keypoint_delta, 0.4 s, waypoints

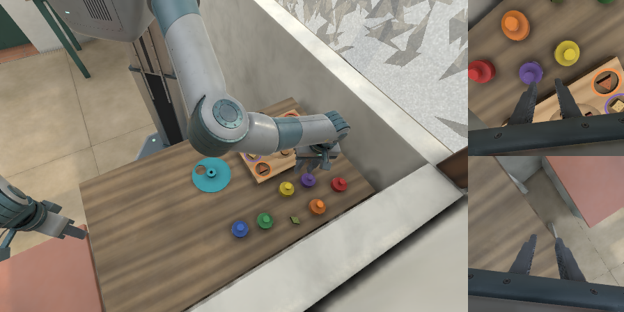R -455 705 134, 0 100 0, -96 0 28, 38. L 277 732 366, 0 100 1, -100 0 -4, 37. Base. Camera 804, 3 87 50, 100 -3 0

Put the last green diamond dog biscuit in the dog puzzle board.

R500500500 L468518348504501482498501515
